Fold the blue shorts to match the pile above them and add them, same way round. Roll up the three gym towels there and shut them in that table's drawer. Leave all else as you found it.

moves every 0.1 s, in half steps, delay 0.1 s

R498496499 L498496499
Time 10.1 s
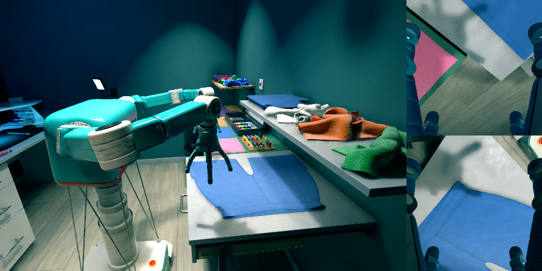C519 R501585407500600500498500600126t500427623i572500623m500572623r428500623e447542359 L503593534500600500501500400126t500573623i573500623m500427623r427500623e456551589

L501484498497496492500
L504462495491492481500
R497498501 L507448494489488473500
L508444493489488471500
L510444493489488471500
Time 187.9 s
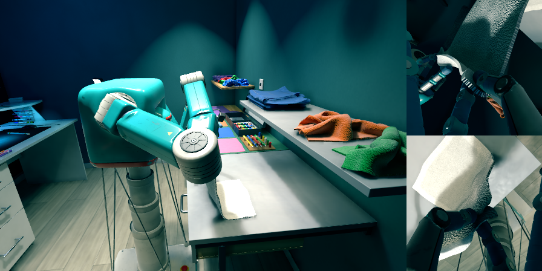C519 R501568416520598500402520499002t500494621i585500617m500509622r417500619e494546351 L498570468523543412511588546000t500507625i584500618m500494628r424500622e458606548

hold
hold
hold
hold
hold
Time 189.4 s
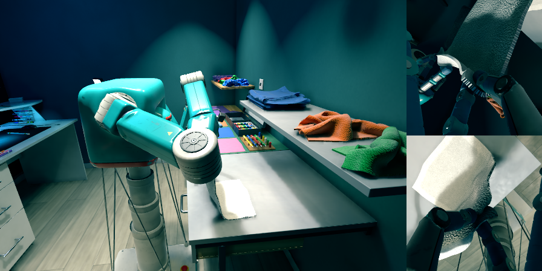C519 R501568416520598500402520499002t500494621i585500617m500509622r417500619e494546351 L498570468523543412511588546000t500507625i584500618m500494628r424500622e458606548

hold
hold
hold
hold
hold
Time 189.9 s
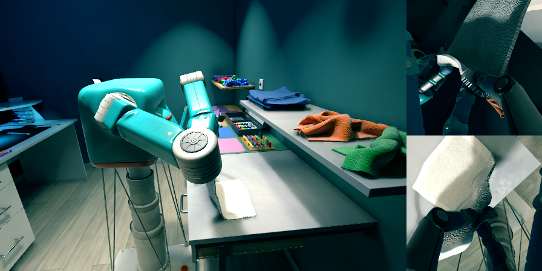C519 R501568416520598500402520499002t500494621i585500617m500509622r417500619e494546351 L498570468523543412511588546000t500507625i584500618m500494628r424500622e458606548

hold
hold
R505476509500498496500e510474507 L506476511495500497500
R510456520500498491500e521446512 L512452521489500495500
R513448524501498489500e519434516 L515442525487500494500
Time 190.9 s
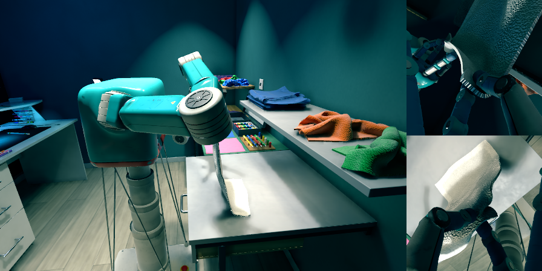C519 R506551424532595501405532496002t500494621i585500617m500509622r417500619e499526355 L503552476525526407517593531000t500507625i584500618m500494628r424500622e464602549

R502446523501498494500e496430514 L506442525490500498500
R495444524501500494500m500465467e491422515 L495442524493500497500
R491442524501500494500e485420517 L489442524495500497500
R490442526501500494500e483424518 L491442524495500497500
R491442524501500494500e478426518 L493442525495500497500
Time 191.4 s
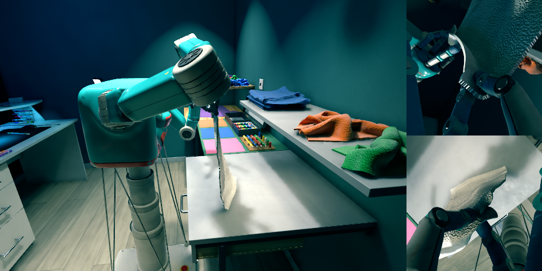C519 R506536431538593502407538495002t500494622i585500617m500509622r417500619e497506360 L504536483525518405520595524000t500507625i584500618m500494628r424500622e474596551

R491444524500500496500e484440521 L491442524495500497500
R491442524500500496500e486450525 L489442524495500497500
R493446525500498496500e483450523 L493446523
R501462521500500496500e488466516 L504460520496500498500
R516484514e501490512 L516480514
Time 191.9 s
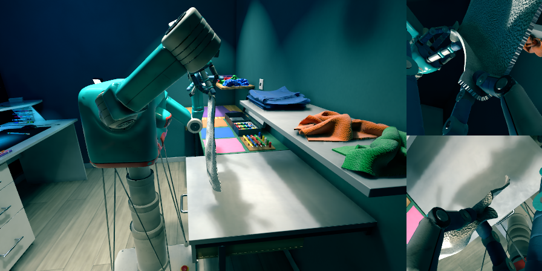C519 R505522438542591502409542495002t500494622i585500617m500509622r417500619e492489366 L502521490526514404522596520000t500507625i584500618m500494628r424500622e484586553

R532510506501500498500 L532506508
R543528502 L543526502
R540540499 L542538500499498502500
R533546500500498496500 L533544500501496503500
R526550501 L526550501504494502500
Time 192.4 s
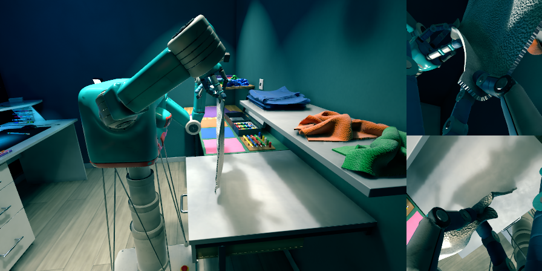C519 R515528439543590502410543495002t500494622i585500617m500509622r417500619e495492367 L512527491526513404521596519000t500507625i584500618m500494628r424500622e482589554

R522552501500500496500 L524552500505492503500
R522554499501500494500 L522552499505492504500
R522554501 L522554501505492504500
R522554501500500496500 L522554501506494505500
R522554501500500496500 L523552502506494505500e469522495
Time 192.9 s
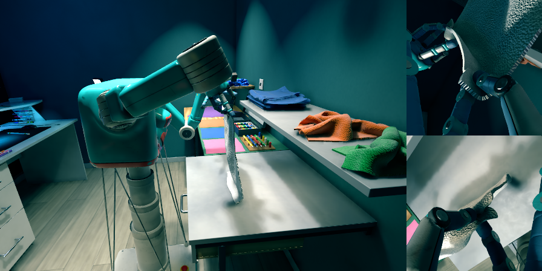C519 R522543439546589502412546495002t500494622i585500617m500509622r417500619e499501366 L519542491532518407517596524000t500507625i584500618m500494628r424500622e472596554

R522554499500500496500 L523554502505492504500e468522492
R522554499503500495500 L522554499505492503500
R522552501501500494500 L522552501505494503500
R523552502500500496500 L523552502505494504500
R525552503501500494500 L526552501505492504500
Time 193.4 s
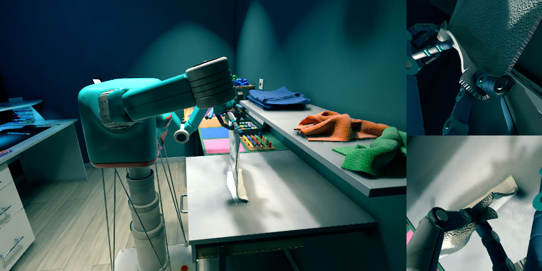C519 R529559440550586503414550495002t500494622i585500617m500509622r417500619e502510366 L526558492537524410511595530000t500507625i584500618m500494628r424500622e464602553

R526552501502500492500 L526550501505492504500
R524552500502500492500m500465468 L526548501505494504500
R525552503500500491500 L525550503505494503500
R526552501500500491500 L526550501505494503500
R526552501502498492500 L526550501505494504500
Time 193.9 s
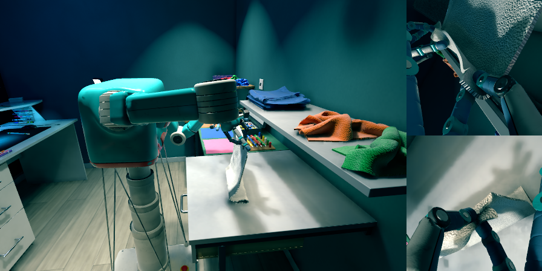C519 R537574440556583503418556496002t500494622i585500617m500509622r417500619e505520367 L534573492541529414506594535000t500507625i584500618m500494628r424500622e459605553

R526552501502498492500 L526550501505494504500
R526552501500500491500 L525548503505492503500
R525552503499500493500 L527550504505492503500
R525552503501500494500 L528550502503494504500
R526552501502500492500 L528548502503494504500
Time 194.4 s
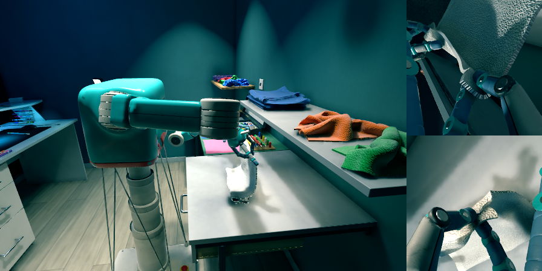C519 R544590441562579503422562495002t500493622i585500617m500508622r417500619e506531368 L542587493545534418501592539000t500507625i584500618m500494628r424500622e457606552

R530548501502500492500 L530546503505494504500
R535546501501500494500 L534542503505494503500
R539544503500500496500 L539538503504496502500
R539542501500500496500 L541536502502496501500
R539540501501500494500 L541536502502496501500
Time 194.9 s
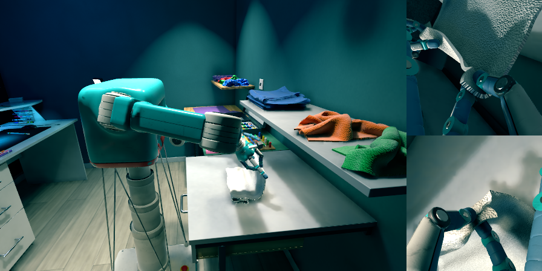C519 R554603441566575503425566496002t500493622i585500617m500508622r417500619e507540371 L552600493547538421496591541000t500507625i584500618m500494628r424500622e459605550

R540540503 L540536503504496502500
R540542503500500496500 L540536503504496502500
R541542502501500494500 L540538503504496502500
R539542501 L540538503503496504500
R539542501500498496500 L543536502503496504500
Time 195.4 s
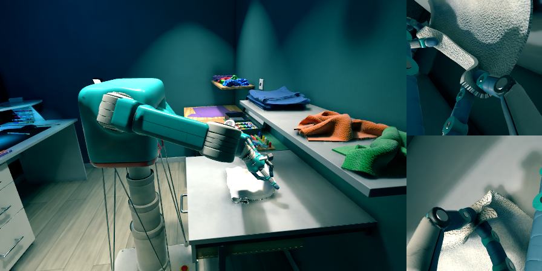C519 R566616441569572504428569496002t500493622i585500617m500508622r417500619e507549376 L564611494549541423493590543000t500507625i584500618m500494628r424500622e466602548

R537540502500498496500 L539534503502496501500
R522522501 L521520503502496501500
R504504500501500498500 L505504503
hold
R498496499
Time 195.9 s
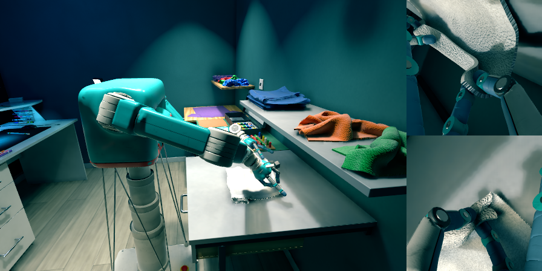C519 R573623442571571504430571496002t500493622i585500617m500508622r417500619e507554380 L570618494550542425491589544000t500507625i584500618m500494628r424500622e471598546

hold
R496496500 L496496500
R474488499498500504500 L474492499502504501500
R451482497499500506500 L450486499501506503500
R442478497500502509500 L441484499500506504500e461524508
